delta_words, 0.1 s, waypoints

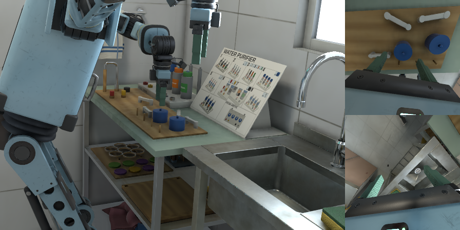R 81 190 1193, -1 100 0, 19 0 98, 110. L -19 449 1714, 0 100 1, 18 1 -98, 80. Base. Camera 543, 2 28 96, 100 -6 0

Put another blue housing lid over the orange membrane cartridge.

R near 1 tipaway 0 L down 6 tipaway 0 B500500500
